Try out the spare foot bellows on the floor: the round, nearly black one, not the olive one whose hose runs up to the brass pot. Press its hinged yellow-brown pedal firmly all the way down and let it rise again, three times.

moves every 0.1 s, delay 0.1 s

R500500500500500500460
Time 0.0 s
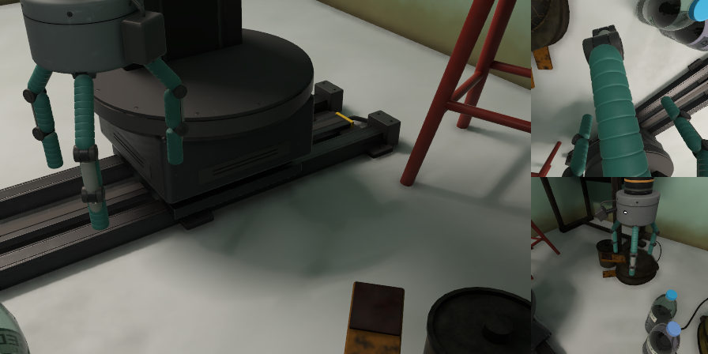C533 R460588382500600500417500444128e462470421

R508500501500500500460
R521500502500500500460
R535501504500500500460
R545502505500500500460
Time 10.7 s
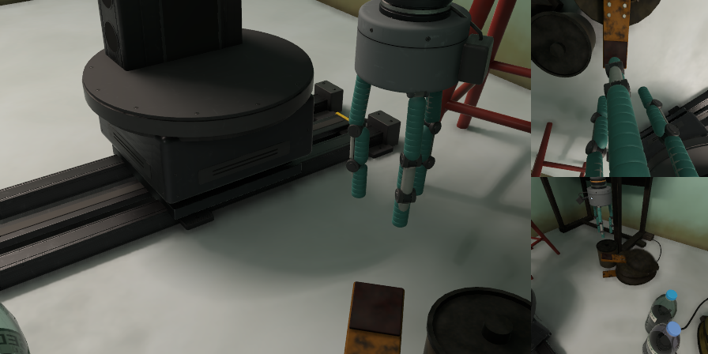C533 R532594388501600499417500444063e514476424

R500494500500500501540
R500500500500500500540
R500500500500500500539
hold
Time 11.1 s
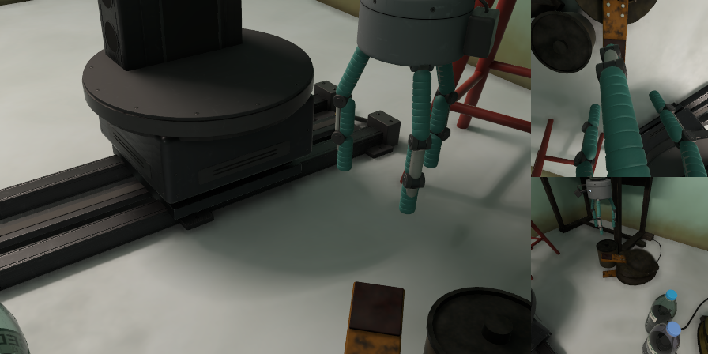C533 R532590389500600500417500444098e513473425

hold
hold
hold
hold
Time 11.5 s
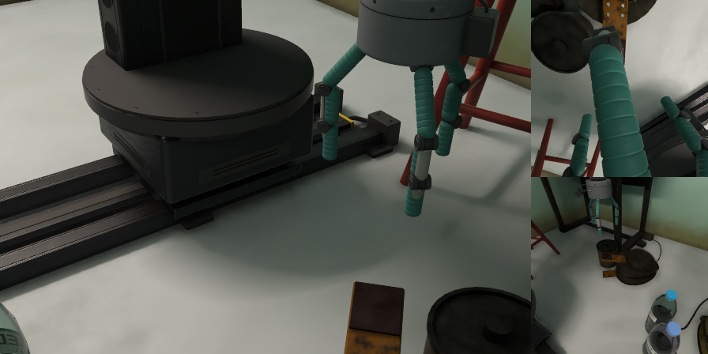C533 R532590389500600500417500444128e513474425

hold
hold
hold
hold
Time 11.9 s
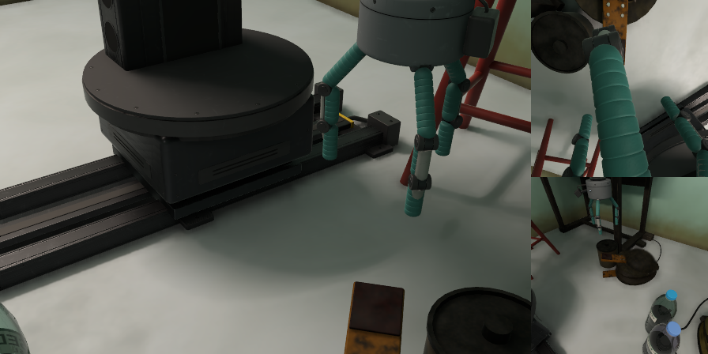C533 R532590389500600500417500444128e513474425

hold
hold
hold
hold
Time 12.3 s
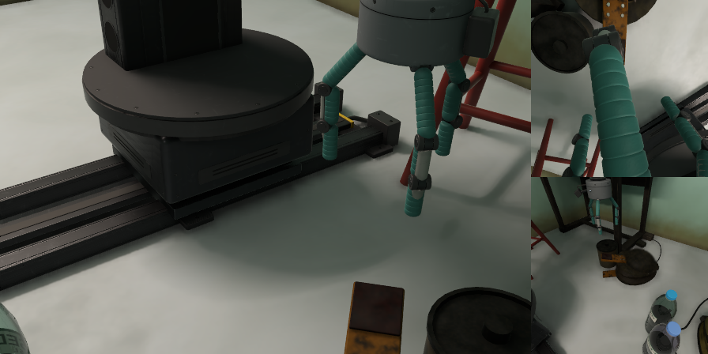C533 R532590389500600500417500444128e513474425

done
